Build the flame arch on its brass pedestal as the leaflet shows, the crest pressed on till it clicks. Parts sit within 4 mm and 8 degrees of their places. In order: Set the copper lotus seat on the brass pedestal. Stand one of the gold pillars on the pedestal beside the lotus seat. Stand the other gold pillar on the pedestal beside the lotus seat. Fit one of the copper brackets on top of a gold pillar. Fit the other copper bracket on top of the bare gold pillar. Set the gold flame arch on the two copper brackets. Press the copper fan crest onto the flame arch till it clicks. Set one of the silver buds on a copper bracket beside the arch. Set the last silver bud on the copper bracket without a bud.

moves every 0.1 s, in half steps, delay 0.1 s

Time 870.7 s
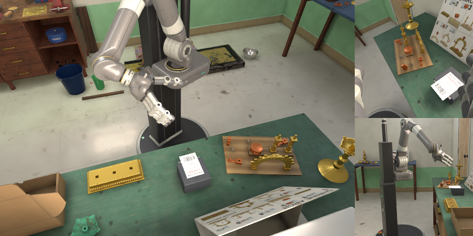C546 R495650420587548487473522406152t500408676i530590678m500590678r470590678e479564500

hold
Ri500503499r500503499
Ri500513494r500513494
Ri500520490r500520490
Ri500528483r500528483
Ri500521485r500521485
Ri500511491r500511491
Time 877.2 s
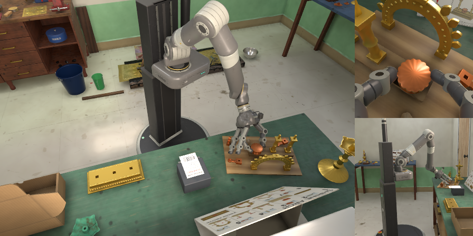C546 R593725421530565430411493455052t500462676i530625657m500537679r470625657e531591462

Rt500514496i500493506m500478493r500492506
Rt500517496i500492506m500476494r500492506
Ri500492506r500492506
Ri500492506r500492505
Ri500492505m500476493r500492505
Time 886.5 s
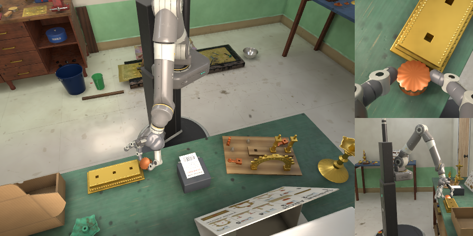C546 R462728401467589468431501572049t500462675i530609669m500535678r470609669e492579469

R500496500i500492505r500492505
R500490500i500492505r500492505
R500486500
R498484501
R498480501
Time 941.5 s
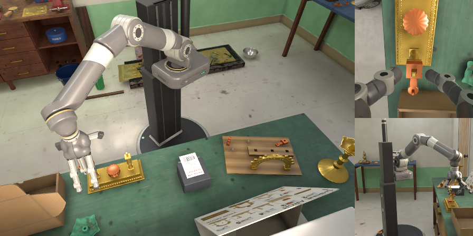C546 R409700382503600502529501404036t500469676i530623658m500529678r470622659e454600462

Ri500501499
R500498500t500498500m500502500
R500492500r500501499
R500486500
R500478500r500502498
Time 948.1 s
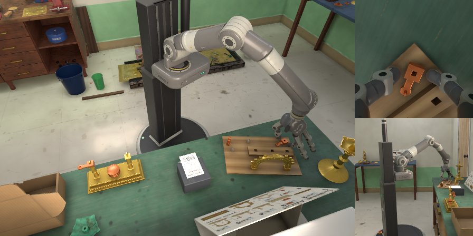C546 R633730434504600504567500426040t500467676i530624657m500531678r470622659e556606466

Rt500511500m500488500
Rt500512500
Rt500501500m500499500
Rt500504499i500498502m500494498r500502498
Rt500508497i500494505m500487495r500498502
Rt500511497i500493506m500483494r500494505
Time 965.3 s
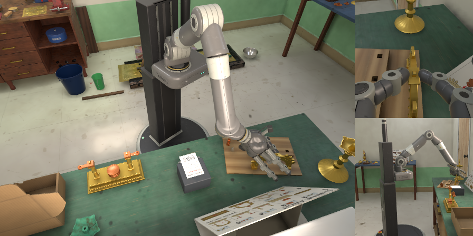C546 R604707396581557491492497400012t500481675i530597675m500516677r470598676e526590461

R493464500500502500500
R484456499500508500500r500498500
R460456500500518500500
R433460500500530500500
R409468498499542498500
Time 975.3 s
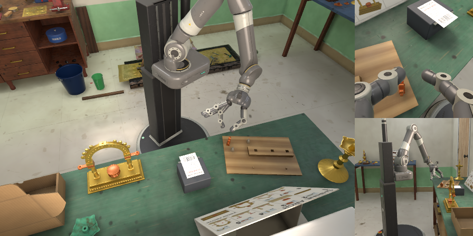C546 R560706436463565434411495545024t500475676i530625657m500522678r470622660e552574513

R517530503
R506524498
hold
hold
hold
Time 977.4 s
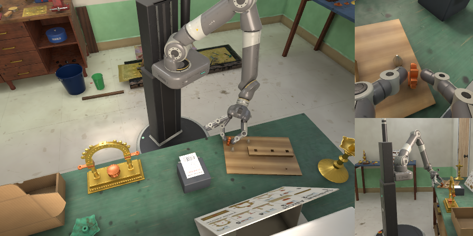C546 R564727434465565433409496542018t500479676i530625657m500520679r470621660e569589509

Rt500506500m500494500
Rt500506500m500494500
Rt500501499m500498499
Rt500508496i500497503m500486494r500502498
Rt500516492i500493506m500474487r500499501
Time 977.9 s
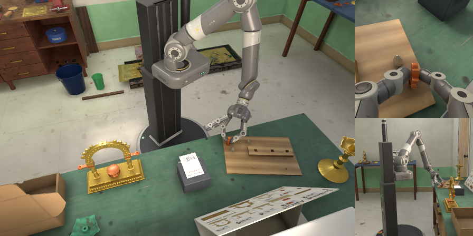C546 R564727434465565433409496542009t500483676i530625657m500515679r470621660e568589510

Rt500522489i500493506m500466481r500495504
Ri500492506r500493506
Ri500492506r500492506
Rt500521490i500492506r500493505
Ri500492505
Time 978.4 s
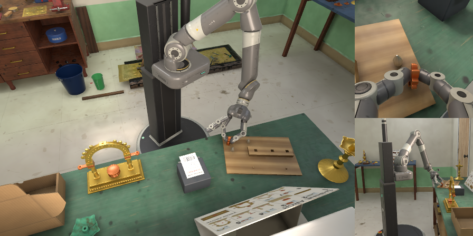C546 R564727434465565433409495542005t500485675i530614666m500513678r470611668e568589509

Ri500492505r500499501
Ri500492505
R500496500i500492505
R500492500
R499488498
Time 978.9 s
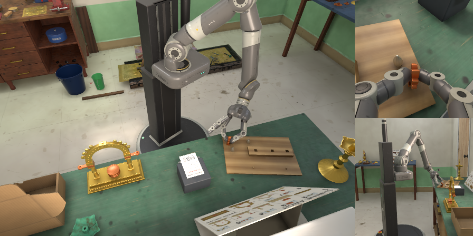C546 R564727434465565433409496542005t500485675i530602674m500513678r470608670e568589510

R499484498
R500482500
R498476501500502500500
R497466500
R489458496500502500500
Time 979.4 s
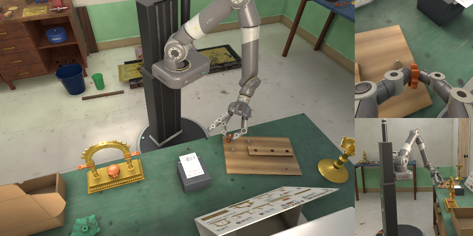C546 R563721434465566433410495543005t500485675i530600675m500513678r470608670e565585510

R469454488500506500500
R446454480500512500500
R424452472500516500500
R412452465500518503500
R404454464500518503500
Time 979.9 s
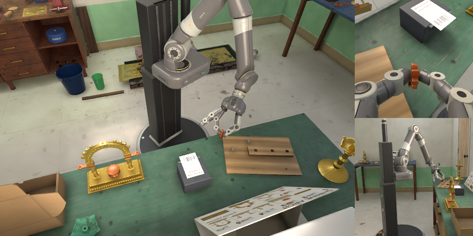C546 R549708429459566437414496551005t500485675i530600675m500513678r470608670e552576509

R401456464500520500500
R401456464500522500500
R401454464500520503500
R401454464500520503500
R398454463501520502500
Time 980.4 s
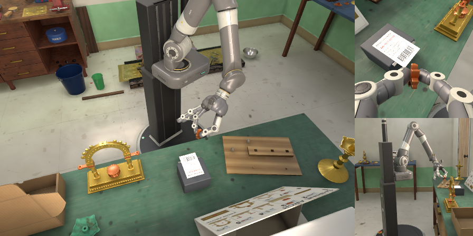C546 R521696419447566446425494566005t500485675i530600675m500513678r470608670e536568506

R400454462501520502500
R401456464498520501500
R401454464498520501500
R400454462501520502500
R400454462501522502500
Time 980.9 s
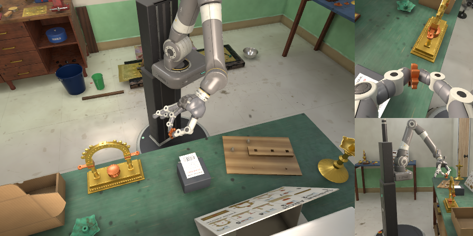C546 R493683410438566458439494579005t500485675i530600675m500513678r470608670e524564504

R401456464500520503500
R400454462500520503500
R400454462498520501500
R400454462500520500500
R401454464500520500500
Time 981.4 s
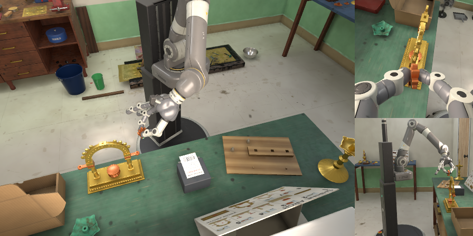C546 R464670400430566472457492590005t500485675i530600675m500513678r470608670e518565498

R404456464500518503500
R408460466500516503500
R419466471500516500500
R428474474500514500500
R441488477500512503500
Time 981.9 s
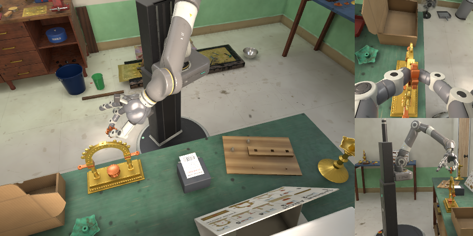C546 R439660391426566485473492596005t500485675i530600675m500513678r470608670e515568487

R451502481500510503500
R472516489
R490522497
R501516502
hold
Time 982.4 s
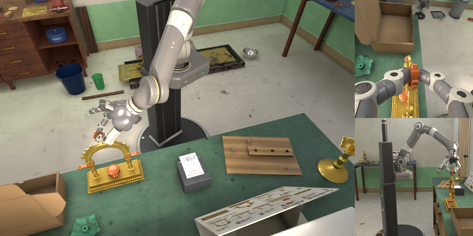C546 R430662388425565489479491597005t500485675i530600675m500513678r470608670e513573478

R500500500
hold
hold
R501504502499500498500
R501506502
R500508500499500498500
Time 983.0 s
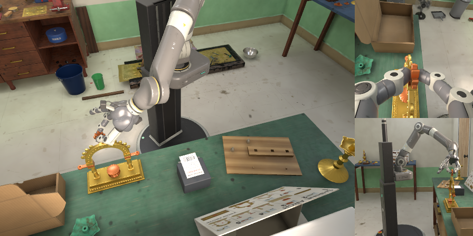C546 R430663388425565489478492597005t500485675i530600675m500513678r470608670e513573478

R500510500
R500510500
R500508500
R500508500
R500508500
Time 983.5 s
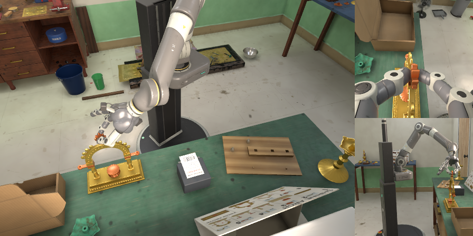C546 R430666388426566489478492597005t500485675i530600675m500513678r470608670e514574477

hold
R501502502
hold
R500502500
hold
R500508500
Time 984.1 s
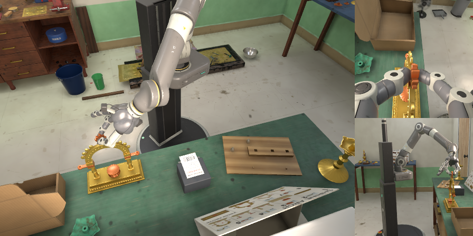C546 R430667388425566488478492597005t500485675i530600675m500513678r470608670e514574476

R500512500
R500518500
R500522500
R500524500
R500526500
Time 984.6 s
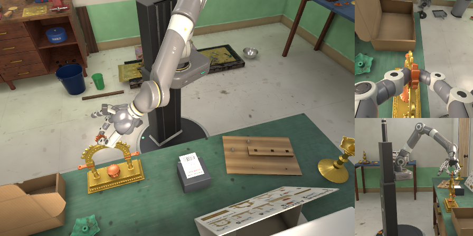C546 R430667388425565488478493597005t500485675i530600675m500513677r470608670e514574476

hold
hold
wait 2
R500516500
R500508500
R498502501
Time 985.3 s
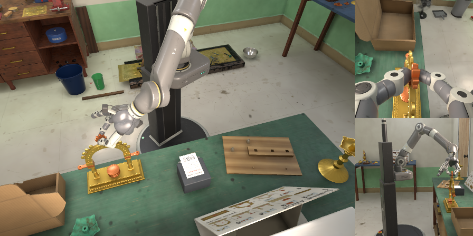C546 R430668388425565488478493597005t500485674i530600675m500514677r470608670e514575476

R498498501
R500498500
R500498500
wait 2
Rt500511496m500482493
Rt500501500m500499500
Rt500499500m500501500
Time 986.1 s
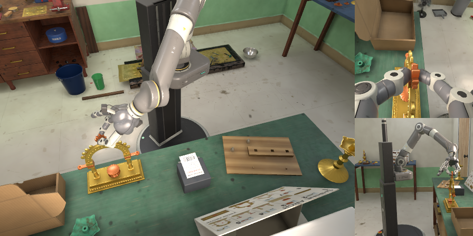C546 R430667388426566488478492597007t500484675i530600675m500514678r470608670e514574476

Rt500497499m500502499
Rt500496499m500503499
Rt500494500i500507496m500505500r500505497
Ri500514491r500509494
Ri500514491r500511491
Rt500498501i500514490r500510492
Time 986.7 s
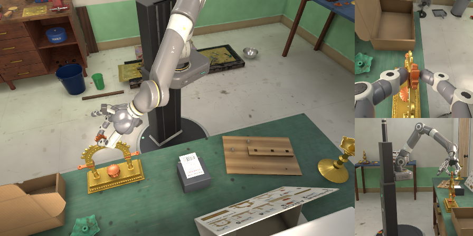C546 R430667388426566488478492597018t500479675i530606671m500520678r470612667e514574476

Ri500513490m500501500r500509493
hold
Ri500506495r500502498
Rr500502498
R500498500t500497500m500503500r500503497
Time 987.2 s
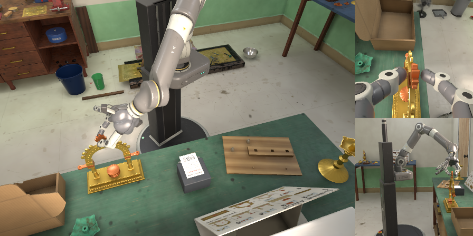C546 R430667388426566488478492597022t500476676i530624658m500521678r470622660e514574476

R503492500
R504484502r500504496
R506476501
R508468501
R514462502
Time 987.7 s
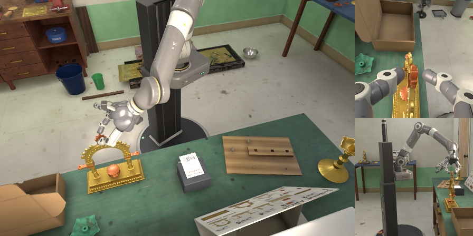C546 R431663388426566488478492597027t500474676i530624657m500524678r470622659e513573478

R529464509500498500500
R550476518500494500500
R573494525500488500500
R588514532500484500500
R596528536500482500500
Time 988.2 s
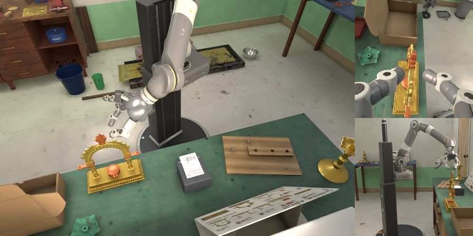C546 R445657392427566483471493595027t500474676i530624657m500524678r470622659e514567489

R601536535500480500500
R602538537500480500500
R600538538500482500500
R602538537502482499500
R602538537502480499500
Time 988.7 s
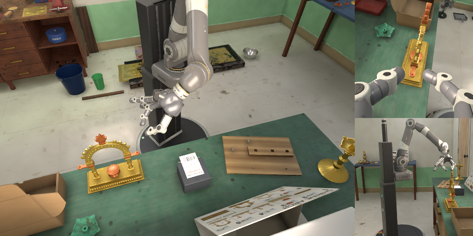C546 R473667402431565469453493588027t500474676i530624657m500524678r470622659e515563502

R602538537500480500500
R599538536500482500500
R601538535500482497500
R601538535500480497500
R600538538500480500500
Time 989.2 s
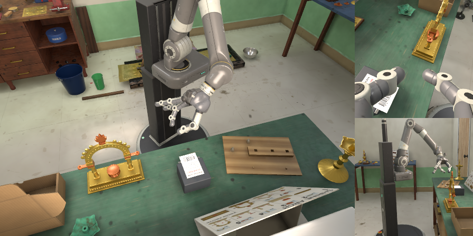C546 R502678411439565456437494578027t500474676i530624657m500524678r470622659e519562507

R602538537500480500500
R601538535502480499500
R599536536502480499500e544510509
R601536535500480497500
R602538537499480498500
